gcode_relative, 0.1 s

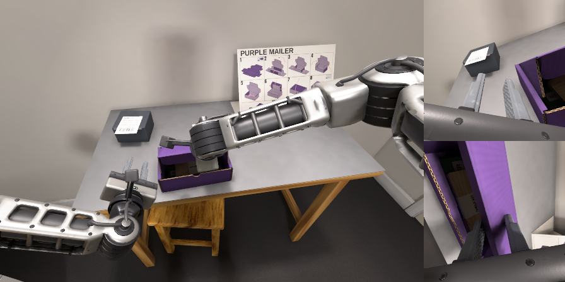R 500 -39 892, 61 3 -79, 79 4 61, 32. L 485 141 887, 99 2 -17, -8 -83 -54, 30. Base. Camera 121 -12 1294, 72 -11 -69, -15 -99 0

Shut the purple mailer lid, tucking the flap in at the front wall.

T1 G91 G1 X-2.0 Y0.6 Z-4.9 A0.3 B-3.1 C0.0 S30.3
T2 G91 G1 X11.2 Y9.2 Z-1.6 A6.6 B-1.2 C-1.3 S29.7
